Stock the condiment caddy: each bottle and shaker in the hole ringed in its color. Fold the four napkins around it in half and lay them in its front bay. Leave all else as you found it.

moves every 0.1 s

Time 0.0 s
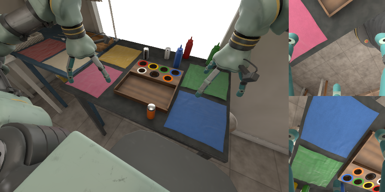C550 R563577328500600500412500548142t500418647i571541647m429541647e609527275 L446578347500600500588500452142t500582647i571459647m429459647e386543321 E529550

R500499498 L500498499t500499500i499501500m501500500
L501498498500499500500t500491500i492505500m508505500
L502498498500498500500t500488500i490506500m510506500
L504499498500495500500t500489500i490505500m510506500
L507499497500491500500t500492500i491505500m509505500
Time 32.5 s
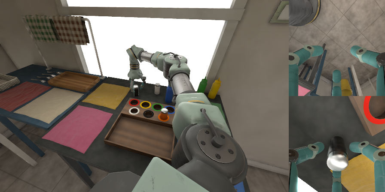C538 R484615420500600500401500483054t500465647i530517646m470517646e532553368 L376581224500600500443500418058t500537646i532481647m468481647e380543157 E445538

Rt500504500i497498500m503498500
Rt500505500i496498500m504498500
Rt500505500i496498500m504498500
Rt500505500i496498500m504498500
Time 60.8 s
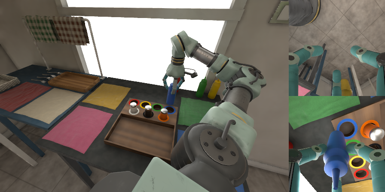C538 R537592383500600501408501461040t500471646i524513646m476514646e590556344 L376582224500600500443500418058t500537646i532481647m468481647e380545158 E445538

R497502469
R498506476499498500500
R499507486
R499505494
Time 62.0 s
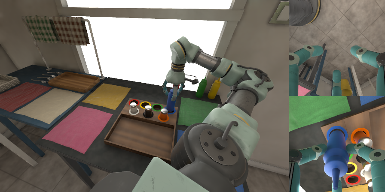C538 R536596376500600500409500459040t500471646i524513646m476514646e593557340 L376582224500600500443500418058t500537646i532481647m468481647e380544158 E445538

R500501499
R500503499t500510496i487492495m512493495
R500504499
R500504498
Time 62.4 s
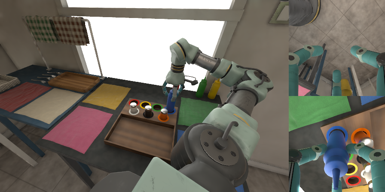C538 R536597376500600500409500459040t500471646i524513646m476514646e593558340 L376582224500600500443500418058t500537646i532481647m468481647e380544158 E445538

R500504498
R500504498
R500505499
R500505499
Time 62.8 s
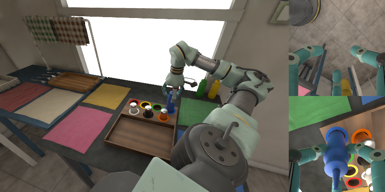C538 R536600376500600500409500459040t500471646i524513646m476514646e594558340 L376582224500600500443500418058t500537646i532481647m468481647e380545158 E445538

R500505499
R500504498
R500504498
R501504499
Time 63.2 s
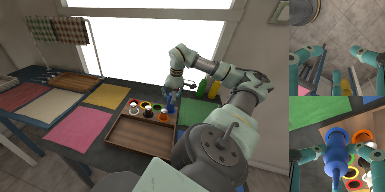C538 R536602376500600500409500459040t500471646i524513646m476514646e594559339 L376582224500600500443500418058t500537646i532481647m468481647e380545158 E445538

R501505499
R501504499
R500504499
R500503498
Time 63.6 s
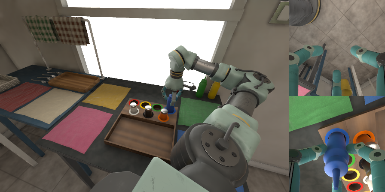C538 R536605376500600500409500459040t500471646i524513646m476514646e594559339 L376582224500600500443500418058t500537646i532481647m468481647e380545158 E445538

R500503498
R500498499
R501497499
hold
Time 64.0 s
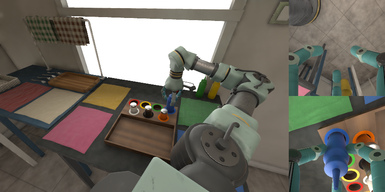C538 R536605376500600500409500459040t500471646i524513646m476514646e594559339 L376582224500600500443500418058t500537646i532481647m468481647e380545158 E445538

hold
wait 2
R500499498t500506498i492495498m507496498
Rt500501500i499499500m501499500
Rt500499500i501501500m499501500
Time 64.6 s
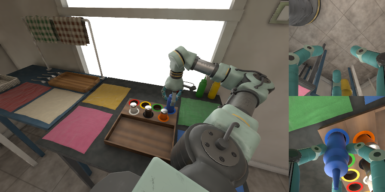C538 R536605376500600500409500459042t500470646i525513647m475514646e594559339 L376582224500600500443500418058t500537646i532481647m468481647e380545158 E445538

Rt500498500i502501500m498501500
Rt500497500i503502500m497502500
Rt500494500i507504500m494503500
Rt500492500i507505500m493504500
Rt500495500
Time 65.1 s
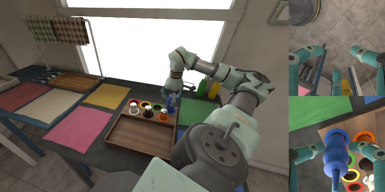C538 R536605376500600500409500459055t500464646i531517647m470517646e594559339 L376582224500600500443500418058t500537646i532481647m468481647e380545158 E445538

hold
hold
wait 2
R500494499t500497500i503502499m497502500
R500490499
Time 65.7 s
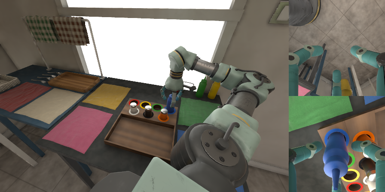C538 R536604376500600500409500459062t500461646i534520647m466519646e594559339 L376582224500600500443500418058t500537646i532481647m468481647e380545158 E445538

R500481499i503501500
R500473499
R501461499
R503455499
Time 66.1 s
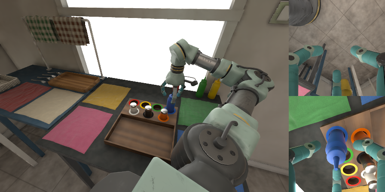C538 R536596376500600500409500459067t500459646i537521647m464521646e593556340 L376582224500600500443500418058t500537646i532481647m468481647e380545158 E445538

R512460504501500500500e499479500 Le500499501
R524471511501501499500e506476492
R536484517502502499500e512478485
R543493521503502499500
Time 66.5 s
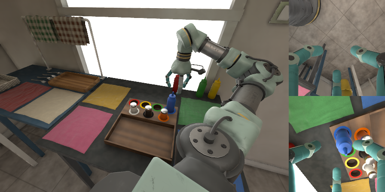C538 R543584380501600501409501459067t500459646i537521647m464521646e595549338 L376582224500600500443500418058t500537646i532481647m468481647e380544158 E445538

R546498522503502499500
R547501523503502499500
R546500523503502499500
R546500522503502499500
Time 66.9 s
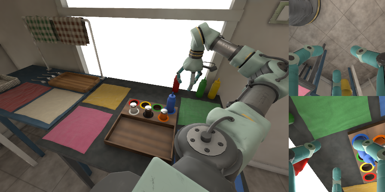C538 R559585389501600504408503462067t500459646i537521647m464521646e599546332 L376582224500600500443500418058t500537646i532481647m468481647e380544158 E445538

R547500522503502499500e504497494
R546500522503502498500e502499497
R546500522503502498500
R546500522503502498500
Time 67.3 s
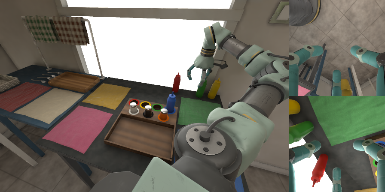C538 R576585397503600507407505464067t500459646i537521647m464521646e601545330 L376582224500600500443500418058t500537646i532481647m468481647e380544158 E445538

R544501525502502499500
R540502529502502499500
R532504537
R525506541
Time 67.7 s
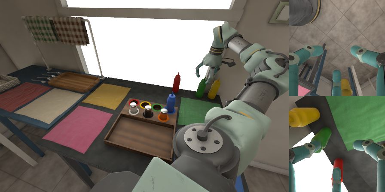C538 R589586406504600509406507466067t500459646i537521647m464521646e597544335 L375582225500600500443500418058t500537646i532481647m468481647e380544158 E445538

R518509537
R513511528500500500500
R507511516
R503509506500500500500
